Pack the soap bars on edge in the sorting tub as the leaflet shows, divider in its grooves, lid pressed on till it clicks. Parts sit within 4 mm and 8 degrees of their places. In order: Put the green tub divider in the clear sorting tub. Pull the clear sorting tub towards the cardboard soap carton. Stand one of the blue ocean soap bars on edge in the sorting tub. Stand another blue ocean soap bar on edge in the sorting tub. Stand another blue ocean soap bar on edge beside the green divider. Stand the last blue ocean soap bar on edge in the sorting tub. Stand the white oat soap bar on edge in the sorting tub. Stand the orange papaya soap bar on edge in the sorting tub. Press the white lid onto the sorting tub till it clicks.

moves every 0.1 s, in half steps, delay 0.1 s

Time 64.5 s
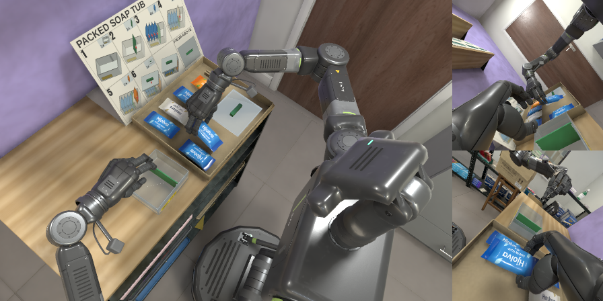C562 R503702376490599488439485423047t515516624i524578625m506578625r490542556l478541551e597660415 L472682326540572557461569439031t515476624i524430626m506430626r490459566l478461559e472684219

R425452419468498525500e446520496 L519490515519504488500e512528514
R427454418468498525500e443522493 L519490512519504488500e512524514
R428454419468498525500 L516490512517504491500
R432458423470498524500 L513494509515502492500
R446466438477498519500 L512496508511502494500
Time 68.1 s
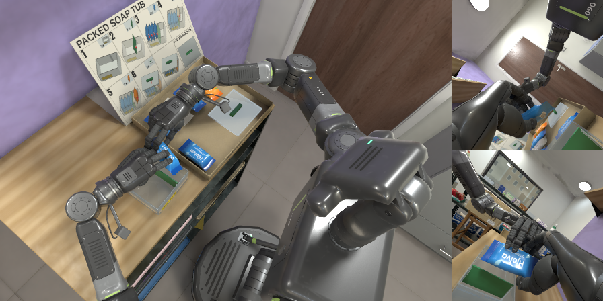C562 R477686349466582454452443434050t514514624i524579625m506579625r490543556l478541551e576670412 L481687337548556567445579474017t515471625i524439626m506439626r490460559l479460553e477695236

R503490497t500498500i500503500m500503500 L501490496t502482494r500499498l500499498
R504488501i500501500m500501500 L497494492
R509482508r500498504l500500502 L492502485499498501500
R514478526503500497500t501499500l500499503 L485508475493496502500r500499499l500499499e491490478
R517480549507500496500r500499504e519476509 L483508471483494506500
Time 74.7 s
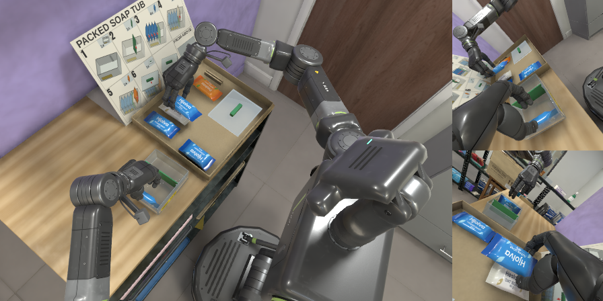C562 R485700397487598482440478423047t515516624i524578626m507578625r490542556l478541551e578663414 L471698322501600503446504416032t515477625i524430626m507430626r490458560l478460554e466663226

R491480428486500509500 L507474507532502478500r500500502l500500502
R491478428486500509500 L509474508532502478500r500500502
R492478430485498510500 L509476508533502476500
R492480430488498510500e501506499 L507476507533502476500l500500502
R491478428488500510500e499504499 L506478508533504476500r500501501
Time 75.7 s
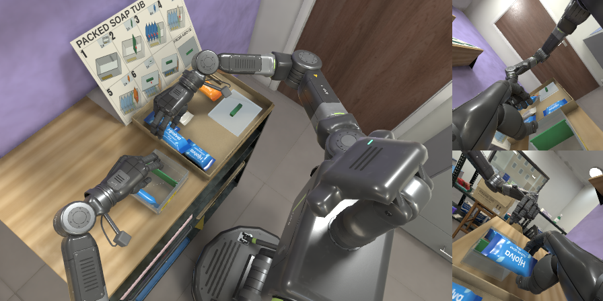C562 R479691363471588462447452430047t515516624i524578626m507577625r490542556l478541551e579668413 L475685328537578551455563436032t515477625i524430626m507430626r490460566l479460559e471682221

R492484441489500509500 L510478510532504478500
R494486453490500507500 L509482508528502479500
R496490466 L506486505522502485500
R499492480496500502500 L503490503514500491500
R501494490499500501500 Le500502503
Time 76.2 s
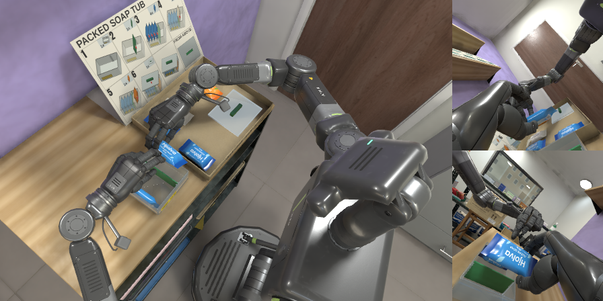C562 R477688350467583455451444434047t515516624i524578626m507577625r490542556l478541551e576671412 L477680331549557566466582454032t515477625i524430626m507430626r490460566l479460559e476693224

hold
hold
R501498499
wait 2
R501498499
L504498498
hold
R501498499
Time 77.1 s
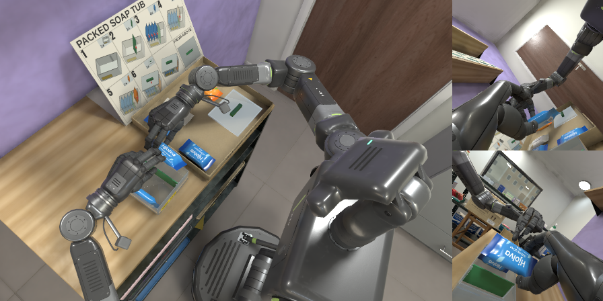C562 R477687349466582454451443434047t514516624i524578626m507577625r490542556l478541551e576671412 L477680332550554568468584457032t515477625i524430626m507430626r490460566l479460559e476693224

hold
hold
L504504504500502500500
L510510512499502501500
L519520523500504503500
L522526529499504504500t500496500i500504500m500504500
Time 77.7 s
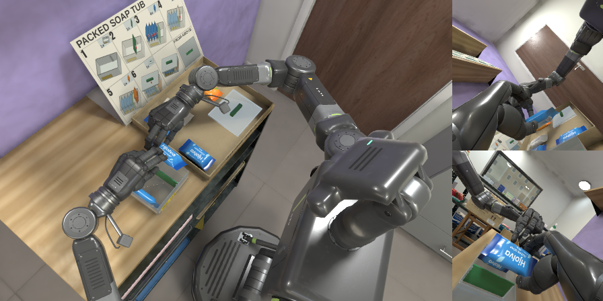C562 R477687349466582454451443434047t514516624i524578626m507577625r490542556l478541551e576671412 L478681333550555567467584456032t515477625i524430626m507430626r490460566l479460559e477694226

L522526526t500494500i500507500m500506500
L516516518500502503500t500494500
L510508510t500494500i500507500m500506500
Lt500495500i500507500m500506500
Lt500500499i500502499m500506499
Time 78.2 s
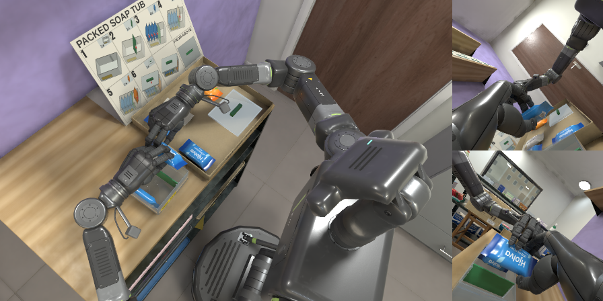C562 R477687349466582454451443434047t514515624i524577626m507577625r490542556l478541551e576671412 L482686338551556566464583457020t515471625i524437626m507437626r490460566l479460559e478696230

Lt501494499i499504499m499502499
Rt504519497i500492499m499491498r500501500 Lt501486496i499505498m499504498r500500498l500500498
Lt502479494i499508497m499506497r500500497
Lt502480493i499510496m500508496l501500497
Lt502480494i498511497m500509496r500500497
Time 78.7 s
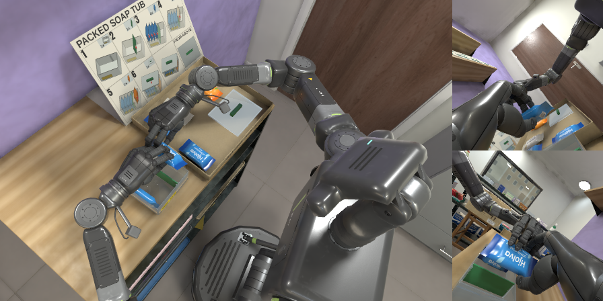C562 R477687349466582454451443434047t514515624i524577626m506577625r490543556l478541551e576671412 L482686338551556566464583457017t515470625i524438626m506438626r490460564l479460558e478696231

Lt502481494r500500497l501499498
Rt501509499i499496499m500496499 L501496499l500500498
R500494497t501500500i499500500m500499500 L501494499r500500497l500500498
R500490497t500499500i500501500m500501500 L501492499
R501490499t500499500i500502500m500502500 L501490499r500499497l500499498
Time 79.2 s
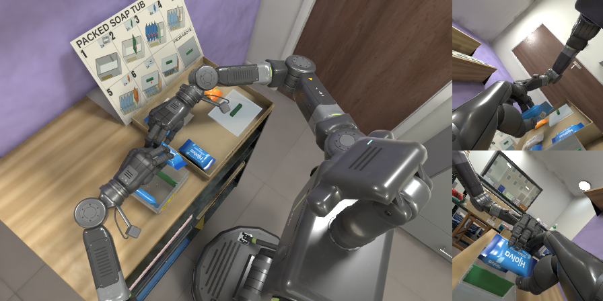C562 R477687349466582454451443434049t514513624i524577626m506577625r490543556l478541551e576671412 L482686338551556566464583457017t515470625i524439626m507438625r490460560l479460554e478696231

R501490499t500499500i501503500m500503500 L501488499
R503490497t500498500i500504500m500503500 L501488499
R504486501t500497500i500504500m500503500 L498494493r500499498l500499498
R510482507t500498500i500504500e509484505 L492502485499500501500
R519482515506500497500i501504500 L486510476493500504500
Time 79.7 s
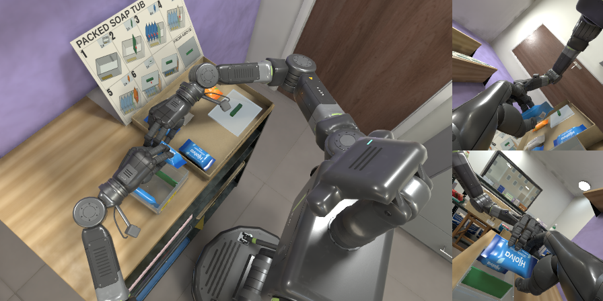C562 R477685349466582454451443434055t514511624i524581626m506582626r490543556l478541551e576670412 L482684338550556566464583457017t515470625i524438626m507438625r490459557l478459552e477695231

R530490523511500491500t501500500i500501500r500499502l500499501 L482510472486498509500r499499499
R541508530519502485500t501501500r500500504l501497503 L485506475478498512500e478460477
R548528534526502481500i499499500r500499503l501498505 L489500482471498517500
R551544534530500476500i500499500r500498506 L493494488467500518500
R553550534532500475500t500501500i500499500r500498505 L494494489465498520500
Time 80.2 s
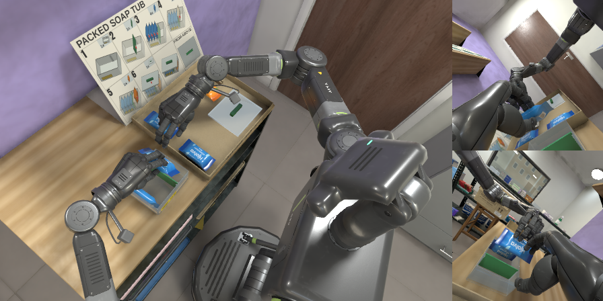C562 R486687357474590466446457428056t515511624i524583626m506582625r490542560l479539554e582664414 L478686333544570556458572444017t515470625i524438626m507438625r490458556l478458551e474689226

R551552531532500475500r500500503l500501503 L494494489465498520500
R549554530532502478500r500500502l500500503 L494496489464498521500
R539558523526500481500r500500502 L494494489464498521500
R529564516518500487500 L494494489464498521500e481434515
R516562507510500493500l500500501 L495496490465498520500e484436518
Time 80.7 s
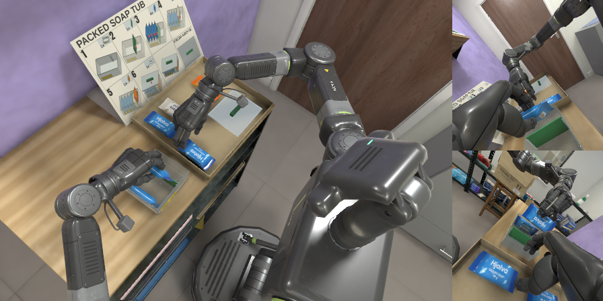C562 R498701365491599489440486421056t515512624i524582626m506582625r490541565l478539559e587661415 L476687330531589533449545426017t515470625i524439626m507438625r490458556l478458551e468675227

R507550501r500500501 L494496492465498520500e487438523
R501530499 L495498490465498520500e490444526
L495496490465498520500e492446529
L495506490469498518500e495458528
L496516493476500514500e498474523
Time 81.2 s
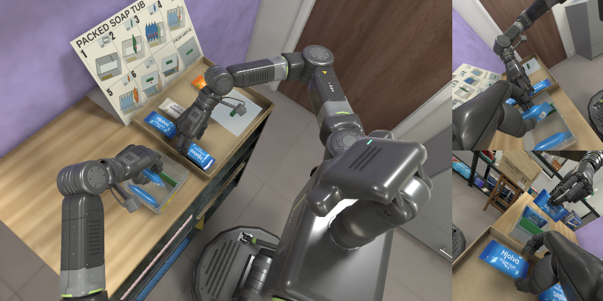C562 R499710366494599492440489421056t515512624i524582626m506582625r490541566l478539559e587663415 L474687327516599506446513417017t515470625i524439626m507438625r490458556l478458551e465661232

L500526494485500508500
L500528494493500504500
L501520496
hold
L501502499
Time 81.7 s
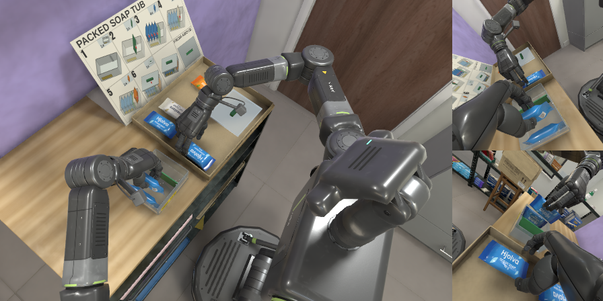C562 R499710366494599492440489421056t515512624i524582626m506582625r490541566l478539559e587663415 L473693326510599496446503416017t515470625i524439626m507438625r490458556l478458551e465659234

hold
hold
R501504499 L501502499498498496500
R501510499 L501508499498498493500
R504518498 L501512499
R506522500 L501512499
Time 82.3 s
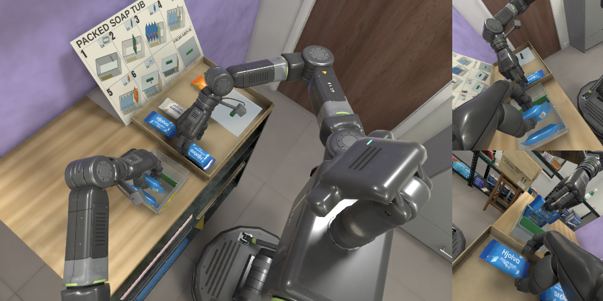C562 R499711366494599492440489421056t515512624i524582626m506582625r490541566l478539559e588663415 L473694327513599496447503415017t515470625i524439626m507438625r490458556l478458551e465660235

R506520500 L500508500
R504516501 L497506500
R506512505 L499508499503500506500
R510510510 L504512496506500508500
R515508514501500499500 L508514494509500511500
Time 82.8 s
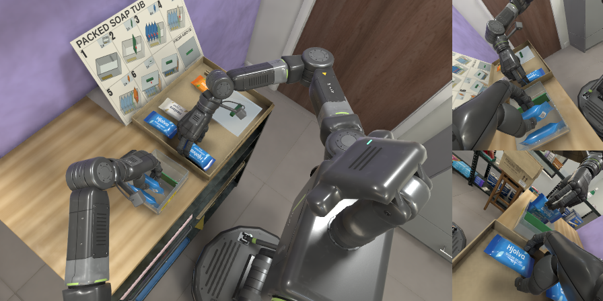C562 R500716367493599491440489421056t515512624i524582626m506583625r490541566l478539559e589665415 L473697327512599497446503416017t515470625i524439626m507438625r490458556l478458551e465661235

R515508516m500499500e513494501 L507514493507500510500
R513508515503500497500i500498500m500498500e510492501 L505510494
R509510508504500496500t500503500i499500500m500499500
R506514503510500493500t500505500
R501516499511500491500
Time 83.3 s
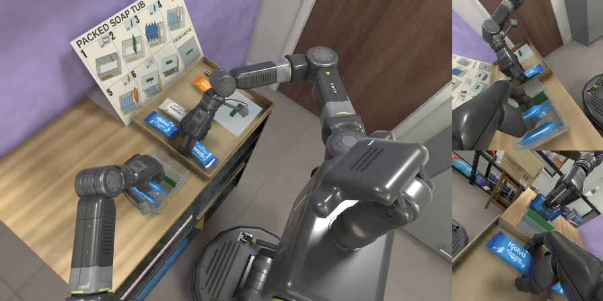C562 R502717370494600492439490421057t515513624i524585625m506584625r490541566l478539559e591664415 L474700326506600500446504416017t515470625i524439626m507438625r490458556l478458551e465663232

R501514499510500493500t500504500i500499500m500499500
Rt500504500i500501500m500501500
hold
hold
Rt500504500
hold
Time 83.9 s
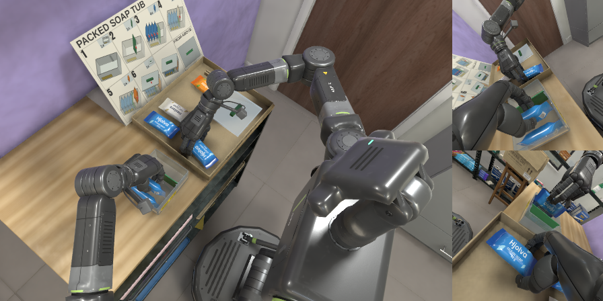C562 R502719370498600498439497421053t515516625i523586625m506584625r490541566l478539559e589664415 L474700326506600500446504416017t515470625i524439626m507438625r490458556l478458551e465663232

hold
hold
Rt500504500
L498498496
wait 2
Rt500501499i500499500m500499500
Rt500507499i500497500m500496500r500500499l501500499
Rt500513498i500494500m500493499r500500497l501500497
Rt501518497i500492500m500492499
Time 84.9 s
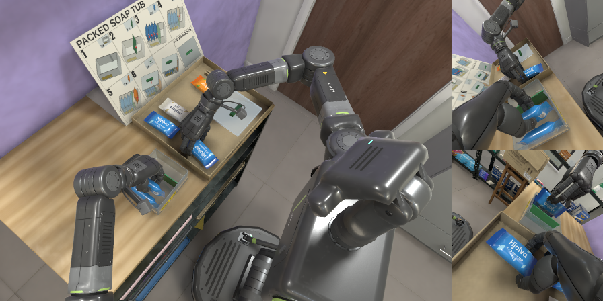C562 R502719370498600498439497421051t515517624i523584625m506582625r490541566l479539559e589664415 L474700326507600500446504416017t515470625i524439626m507438625r490458556l478458551e465663232

Rr500500497
Rt501518496i500492499m500492498r500500497l501501498
Ri499491499l501501498
Rr500500497l500501498
Rr500500497l500500498
hold
Rr500501497l500501498
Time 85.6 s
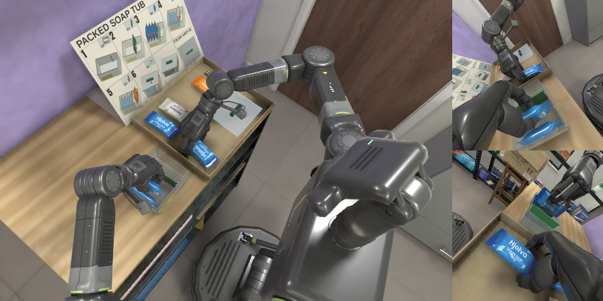C562 R502719370498600498439497421048t515519624i523583625m507580625r490540560l479540554e589664415 L474700326507600500446504416017t515470625i524439626m507438625r490458556l478458551e465663232

hold
hold
R501496496r499501499l500501499 L500508497496500504500t501481495i499511496m499508497r500499500
R501492496 L501520496493500507500
R501484496 L501528496492500509500
R500476497r500501499l500500499 L501530496493500507500
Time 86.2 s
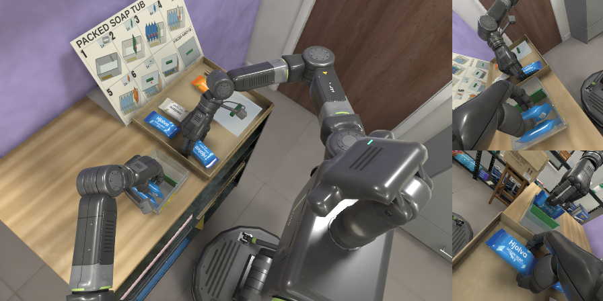C562 R502719370498600497439497421047t515519624i523583625m507580625r490542557l478542551e589664415 L473703326504600497446500416017t513470625i524439626m506438626r490457556l478458551e465663232

R500470497 L501522496
R500466497 L503514497t503485496i498507498m500506498
R500462497 L500504497t501495499i499502499m500502499
R497460494499500501500 Lt500501500i500499500m500499500
R493460493494500503500 Lt500502500m500499500
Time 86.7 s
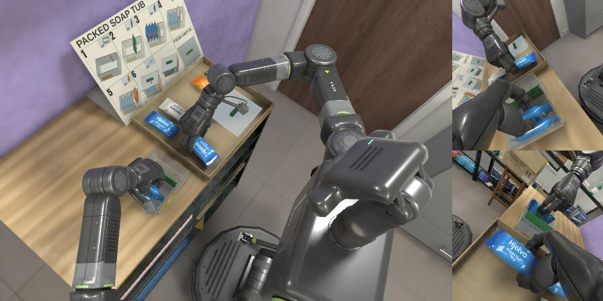C562 R502712370498600497439496421047t515519624i523583625m507580625r490543556l478542551e589662415 L473706326501600495446496416018t513471625i524438626m507437626r490457556l478458551e466664233

R490464488493500504500 L500500497t500502500i500499500m500498500
R484466485492500506500 L500490497t500503500i500498500
R480468481489500509500 L500476497501500499500t500506500i500494500m500495500r500501501l500501501
R477472478488498510500t503518497m499492499 L500458497507500496500t501506499i500492499m500494499r500501504l500500503e497482492
R475474477485498510500 L503448497514500491500t501503499i499494499m500496499l500501504
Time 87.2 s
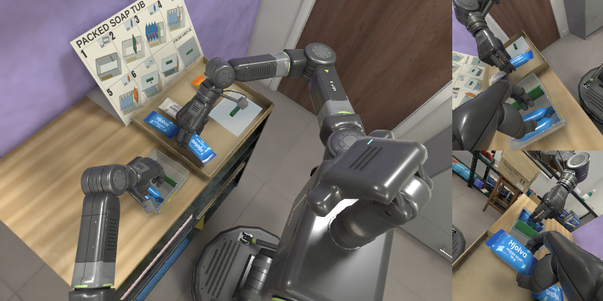C562 R498704367493599490440488421047t515519624i523583625m507580625r490543556l478542551e588661415 L473704326502600495446497416027t513475625i524434626m507433626r490458557l478459552e465663233

R475476474485500510500e487502499 L504452498522500488500i499498500r500501507l501503504
R474476475483500512500 L504462501528502482500t501499500l501502505
R474476475485500513500 L504472501533502479500r500501505
R474476475485500513500 L503474503535502478500r500500502
R474476475486500512500 L501474501535502478500r500500502l500500502
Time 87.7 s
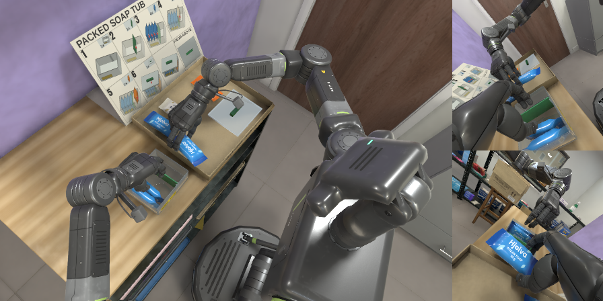C562 R492698361484596478442472423047t516519624i523583625m506580625r490543556l478542551e585662415 L474694327514598516447521418032t515477624i524430626m507430625r490460565l478461558e466665228

R474476475483500512500 L504474501533502479500
R475476477483500512500t500517497 L504474501533502479500
R474476475483500512500 L506474503535502478500
R474476475486500512500 L503476503535502478500
R474478475486500512500 L503476503533502479500e517544494
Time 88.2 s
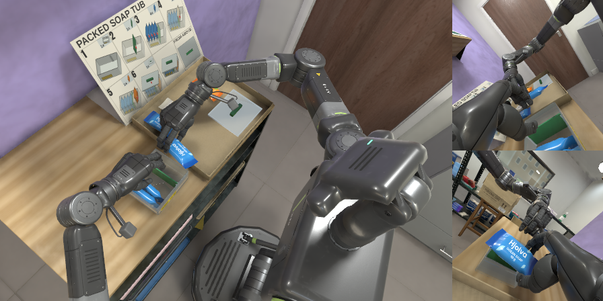C562 R485693355475590466445457428047t515519624i523583625m506580625r490543556l478542551e582666414 L476688329531586541452552429031t515476624i524430626m507430625r490459566l478461560e469676223

R475478477486500512500 L504476504533502479500e517542499
R478478479486498512500 L504476504533502479500
R481482482489498509500 L507478504532502478500
R485486484490500507500 L506478503530502479500
R490488488493500504500 L504482501526502484500
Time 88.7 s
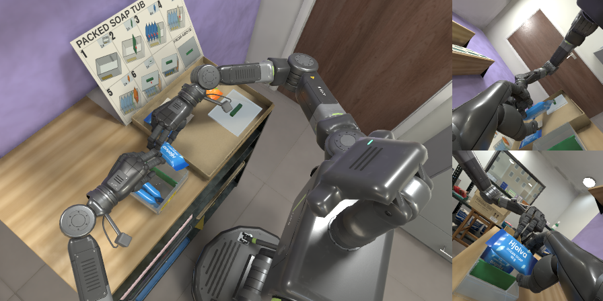C562 R479688350468584456450446432047t515519624i523583625m506580625r490543556l478542551e577670412 L477682331545565561462576447031t515476624i524430626m507430625r490459566l478461560e473687223

R494492492494500503500 L501488501518500489500
L503492500510500493500
hold
hold
hold
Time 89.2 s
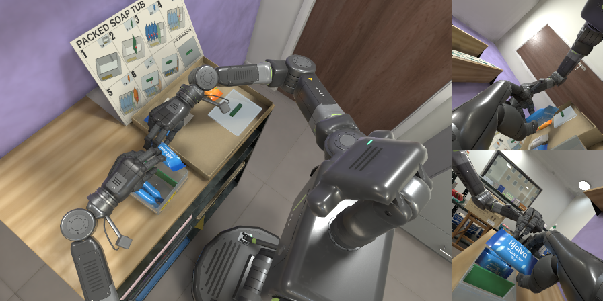C562 R477687349466582454451443434047t515519624i523583625m506580625r490543556l478542551e576671412 L477680332550554568468584456031t515476624i524430626m507430625r490459566l478461560e476693224

hold
hold
hold
L503498500
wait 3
L504502501500504500500
L507506507499508499500
L512512517496514496500
